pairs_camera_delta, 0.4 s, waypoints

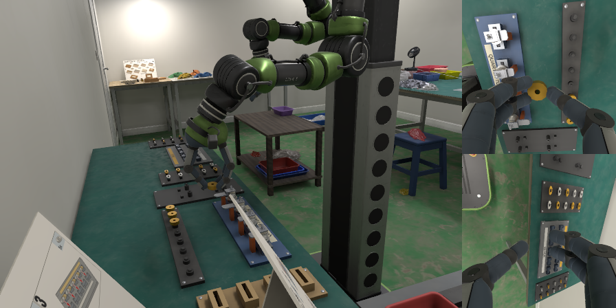R 64 -221 1292, -37 93 8, -81 -28 -52, 26, tips 0 -22 145, 12 21 147, -12 21 147. L -43 62 768, 7 94 32, -99 11 -10, 16, tips 0 17 145, 12 -16 147, -12 -16 146. Base. Camera 450, -6 -95 -31

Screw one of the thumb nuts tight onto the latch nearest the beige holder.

R: position x=+0 y=+0 z=+0 grip=-1 index index_x=+0 index_y=+0 index_z=+0 middle middle_x=+0 middle_y=+0 middle_z=+0 | L: position x=+91 y=+37 z=-24 rotation rx=-1.6 ry=-19.3 rz=-6.7 grip=-15 thumb thumb_x=+0 thumb_y=-8 thumb_z=-3 index index_x=+0 index_y=+8 index_z=-3 middle middle_x=+0 middle_y=+6 middle_z=-2 | base forward=+0 left=+0 turn_left=+0.0
